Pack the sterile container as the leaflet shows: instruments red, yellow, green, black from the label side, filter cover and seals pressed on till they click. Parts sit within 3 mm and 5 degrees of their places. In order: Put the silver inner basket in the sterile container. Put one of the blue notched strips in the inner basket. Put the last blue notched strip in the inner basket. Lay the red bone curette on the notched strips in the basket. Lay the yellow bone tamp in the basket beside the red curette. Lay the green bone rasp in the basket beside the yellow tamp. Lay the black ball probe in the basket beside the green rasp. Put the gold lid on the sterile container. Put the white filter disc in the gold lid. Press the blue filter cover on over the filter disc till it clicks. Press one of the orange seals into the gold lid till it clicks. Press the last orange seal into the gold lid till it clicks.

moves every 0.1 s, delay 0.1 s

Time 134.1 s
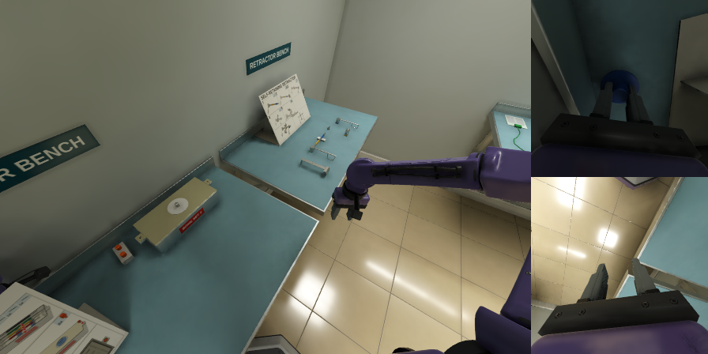C546 R568649346500600500400500504044e607546289 L331678278493600493568500427027e384556273

L513466514
L524458525
L534456535
L542460543
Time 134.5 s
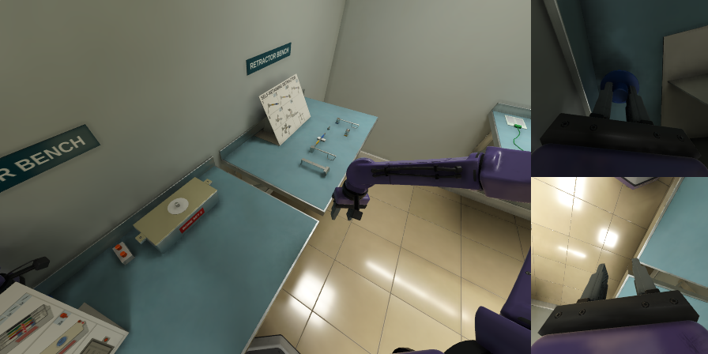C546 R568649346500600500400500504044e607546290 L336668283493600494568500427027e389549275

L545465547
L547471549
L548475551500501500500
L550478551500503500500
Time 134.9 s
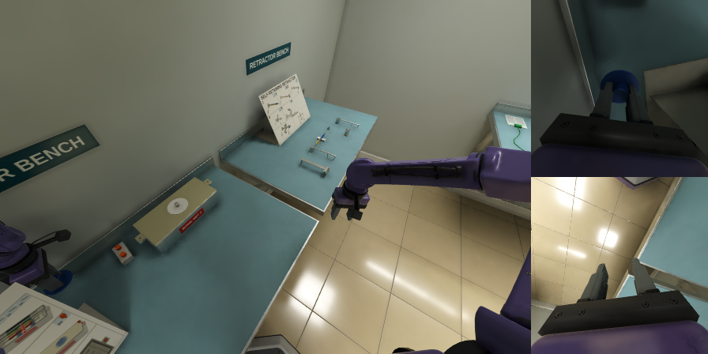C546 R568649346500600500400500504044e607546289 L349657298493600493568500427027e403539281

L550480552500507500500
L551482553500511500500
L551484553500515499500
L550487553500519499500
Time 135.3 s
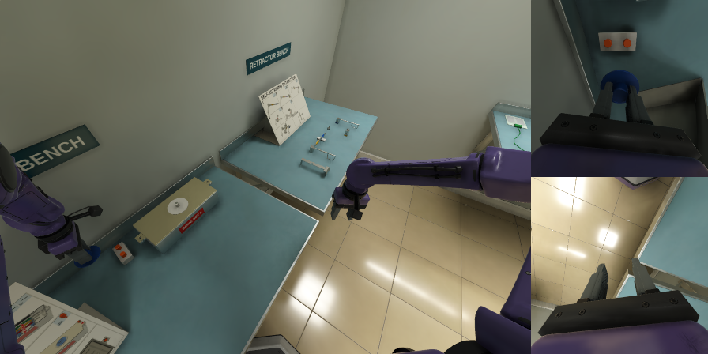C546 R568649346500600500400500504044e607546290 L365651314492599494562500422027e417536286

L548489551500522499500
L545492549500524500500
L542494544500525500500
L538495541500526500500
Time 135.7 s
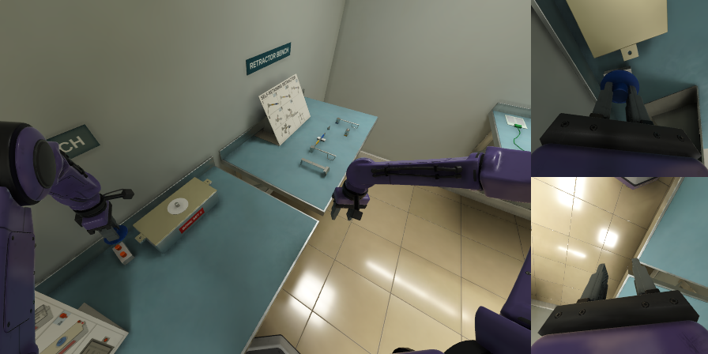C546 R568649346500600500400500504044e607546290 L380647331491599495542500409027e427535289

L535497537500526500500
L532498534500526500500
L530499533500526500500
L529499532500526500500
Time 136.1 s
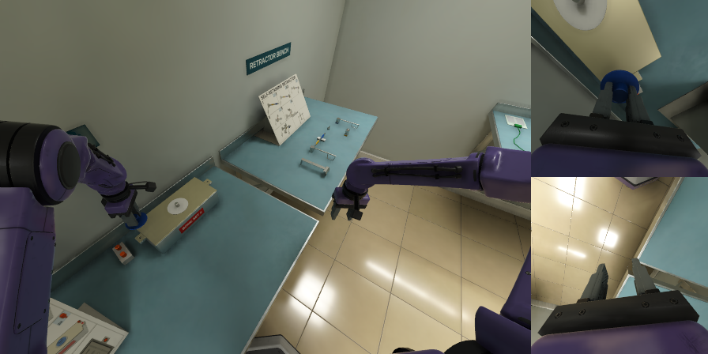C546 R568649346500600500400500504044e607546290 L391646342490599498515499401027e432537291

L529499531500526499500
L529500531500526499500
L528501530501526499500
L528501530501526500500
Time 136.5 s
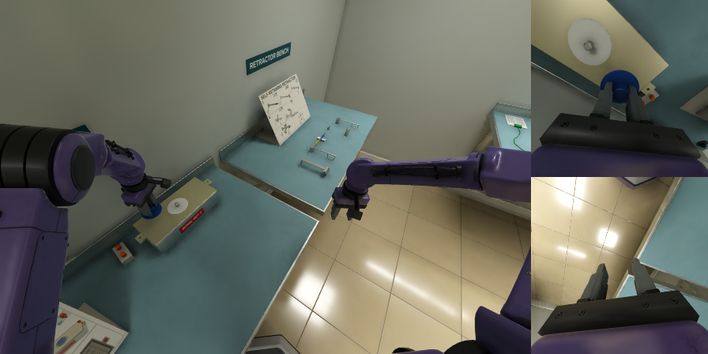C546 R568649346500600500400500504044e607546289 L400646352490600500486499401027e434539292

L528503530501525500500
L528505530500525500500
L525509527500522500500
L520515521500518500500
